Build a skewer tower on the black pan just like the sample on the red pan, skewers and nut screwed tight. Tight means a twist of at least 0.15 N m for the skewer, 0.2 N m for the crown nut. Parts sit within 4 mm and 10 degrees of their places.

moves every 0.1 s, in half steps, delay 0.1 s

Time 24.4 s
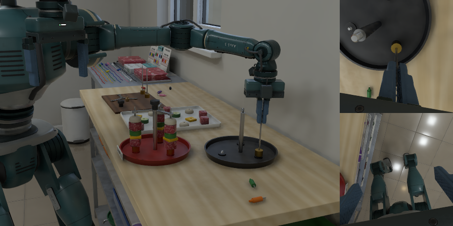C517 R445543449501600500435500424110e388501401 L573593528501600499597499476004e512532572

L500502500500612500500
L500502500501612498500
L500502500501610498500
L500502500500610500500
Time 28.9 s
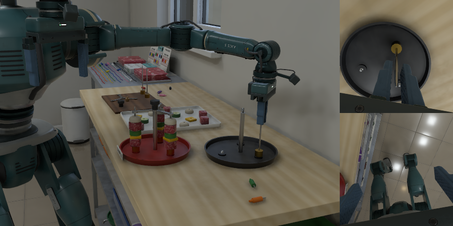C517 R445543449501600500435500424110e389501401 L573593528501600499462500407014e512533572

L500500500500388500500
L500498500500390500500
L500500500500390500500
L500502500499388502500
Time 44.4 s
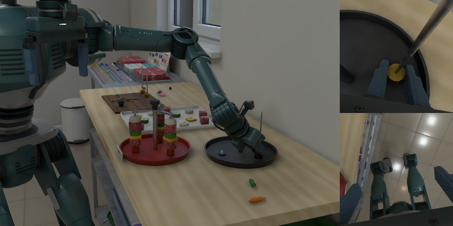C517 R445543449501600500435500424110e389501401 L575618529560571538555499416024e513537564

hold
hold
L499502502500502500514
hold
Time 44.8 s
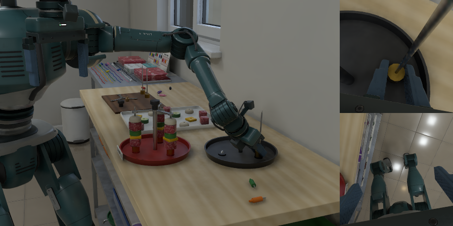C517 R445543449501600500435500424110e389502401 L575618529560571537553499415024e513538565

hold
L501498498500500500500
L499496497
L493484495
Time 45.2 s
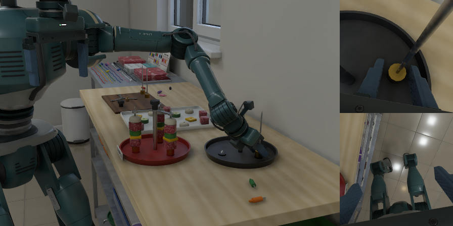C517 R445543449501600500435500424110e389502401 L575618529560571537553499415038e513538565

L485468490
L474440484
L469416481e496456516
L474402484
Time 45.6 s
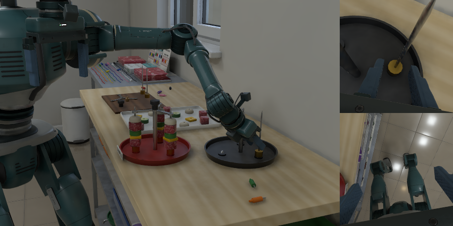C517 R445543449501600500435500424110e389502401 L571609526561571536553499415038e513535567

L485394490
L491394495
L493400495
L495422496
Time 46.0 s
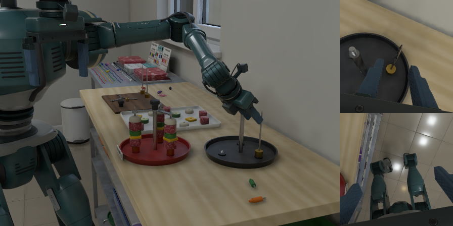C517 R445543449501600500435500424110e389502401 L567586524561571536553499415038e512525572

L497450497
L498476499
hold
hold
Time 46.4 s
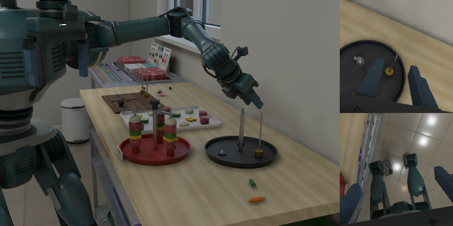C517 R445543449501600500435500424110e389502401 L566577524560571536553499415038e511522574

hold
B495501505
B483505519
B470509535
B462510544
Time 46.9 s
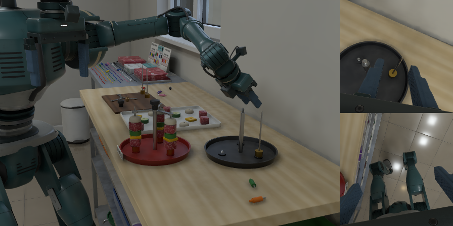C517 R445544452500600501436501423110e390502404 L565577529560571538555499416038e508522578

B466509540
B480506524
B492505511
B494509513
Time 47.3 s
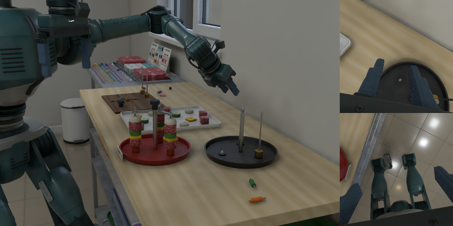C517 R443543472501600500445500416110e395502417 L554577562555571544563498423038e492522604

B488517525
B481523534
B479524536
B483520531
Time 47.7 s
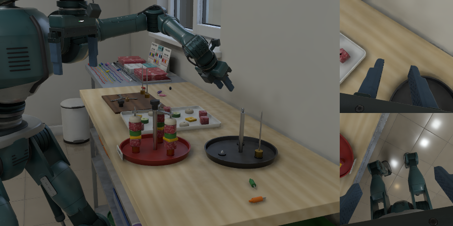C517 R447543483501600500451500413110e401502425 L551577580552571548568499427038e487522618

B490512519
hold
hold
hold
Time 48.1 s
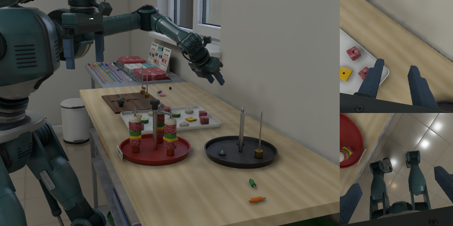C517 R449543495501600500456500410110e407502434 L547577599549571551573499431038e480522632

hold
hold
hold
hold
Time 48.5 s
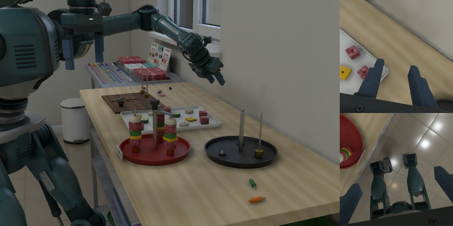C517 R448543494501600500456500410110e406502434 L547577597549571551573499431038e481522631

hold
Le502512501
Le500520506
L499500502500500500486e500522506
L490498509498494499500e496514511
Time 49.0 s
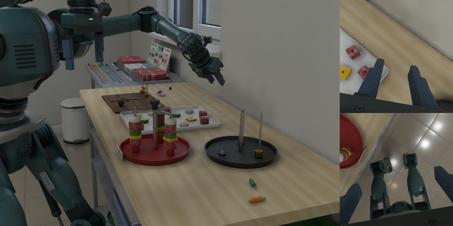C517 R448543494501600500456500410110e406502434 L547577597549571551573499431038e481524632

L479498522496488500500
L457494544490476503500
L438492562486462503500
L420490580483452504500
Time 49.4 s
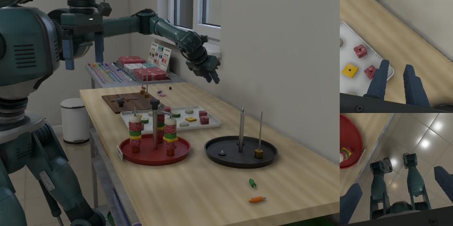C517 R448543494501600500456500410110e406502434 L542576602544573552579497439024e478526636

L410490589481446505500
L404490594478442507500
L407490591481444505500
L435492563488460504500
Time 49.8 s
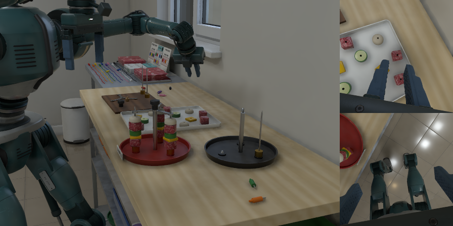C517 R448543494501600500456500410110e406502434 L524574621521582553596493473024e467529651

L469496531493480502500
L489498513497492501500
L492500510497494501500
L491500512497492501500
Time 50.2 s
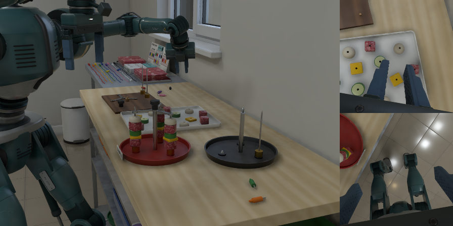C517 R448543494501600500456500410110e406502434 L515573630509586551599494492024e459531657

L491498513497492501500
L489498511497494501500
L490500509498494499500
L491500512498494499500
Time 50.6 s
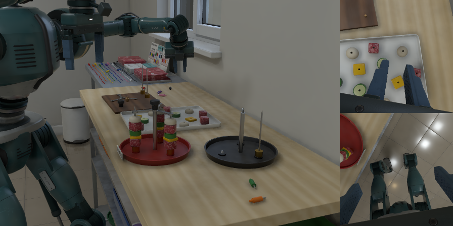C517 R448543494501600500456500410110e406502434 L512573632506587549600494498024e456532659

L491500512497494501500
L489498511497494501500
L489498511498494499500
L491498512498494499500
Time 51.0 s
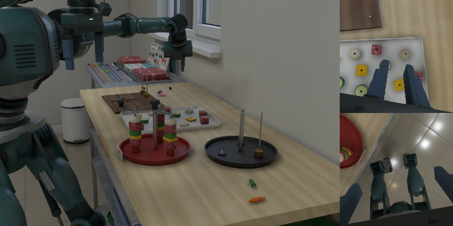C517 R448543494501600500456500410110e406502434 L511573634504588548600494502024e455532660

L492500510498494499500
L490502509497492501500
L490502509497492501500
L489500511497494501500
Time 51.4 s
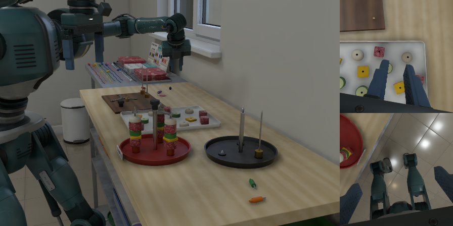C517 R448543494501600500456500410110e406502434 L509573637502589546600494507024e452533661

L486498520498490499500
Re499500502 L463494550492472499500e449486525
L439494586484454498500e413470537
L420490617479436494500
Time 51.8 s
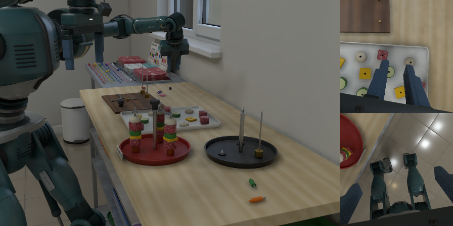C517 R448543494501600500456500410110e406502434 L505573641498590544599495515024e449534663

L414484638478426489500e363432537
L431490623481436488500e388430517
L451500610481444488500e417450504
L459504613484444485500e433474502
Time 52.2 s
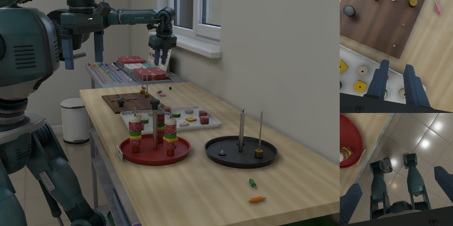C517 R448543494501600500456500410110e406502434 L490572665487596526581495558024e425522670

L457508616485442483500e448494501
L459512613487444484500e459504501
L463516606489446485500e470512501
L467522590491452486500
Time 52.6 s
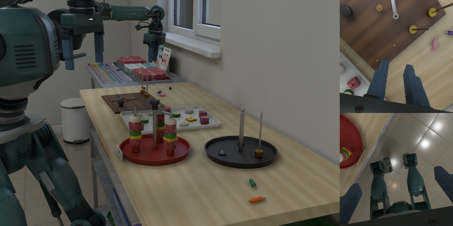C517 R448543494501600500456500410110e406502434 L481573690491599509549497587024e413520670

L472526573492458488500
L481526549495470492500
L489522528498482493500
L496512511500492496500
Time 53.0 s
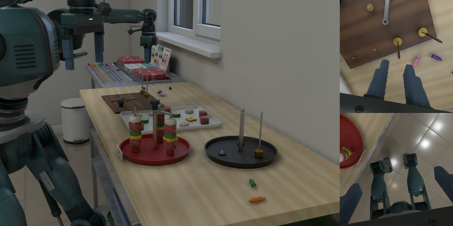C517 R448543494501600500456500410110e406502434 L475579706498600500520500598024e410522671

L499504504
hold
hold
hold
hold
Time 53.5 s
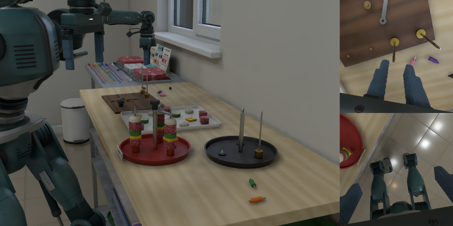C517 R448543494501600500456500410110e406502434 L475580708500600500517500599024e409523671

L501500498
L501500496
hold
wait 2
L499514497
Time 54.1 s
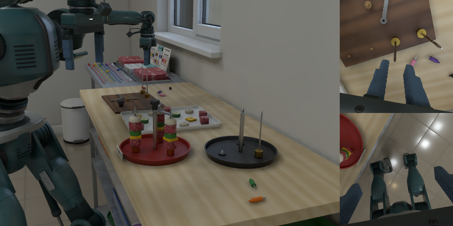C517 R448543494501600500456500410110e406502434 L475580707500600500517500599024e409523671

L497530497501498498500
L497546497
L499552497499500497500
L501550498
